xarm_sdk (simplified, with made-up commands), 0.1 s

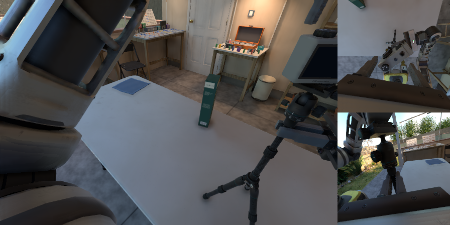R 428 1 410, -28 96 -4, 96 28 0, 12. L 428 0 605, 0 1 -100, -28 -96 -1, 84. Base. Camera 108 54 623, 62 49 -61, 62 -79 0
right.set_servo_cartesian([428.2, 1.4, 410.4, 176.9, -87.9, 109.2])
right.set_gripper_position(90)
left.set_servo_cartesian([428.0, -0.2, 605.4, -179.7, -0.1, -16.5])
left.set_gripper_position(649)
base.move(0.0, 0.0, 0.0)

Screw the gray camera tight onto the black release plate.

right.set_servo_cartesian([427.9, 1.1, 410.6, 175.5, -87.9, 110.5])
right.set_gripper_position(72)
left.set_servo_cartesian([428.6, -0.3, 610.6, -179.9, -0.2, 10.4])
base.move(-0.1, 0.0, 0.0)
